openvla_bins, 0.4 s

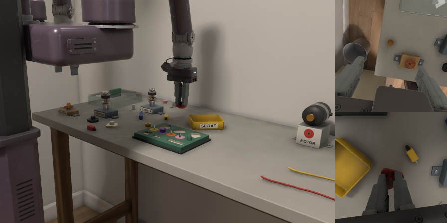R 49 -38 1193, -1 96 28, -87 -15 47, 14. L -394 -160 1301, -2 97 26, 78 18 -60, 94. Base. Camera 356, 2 -96 -27

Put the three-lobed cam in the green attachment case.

99 140 60 129 87 117 1 128 128 128 128 128 128 255 128 128 128
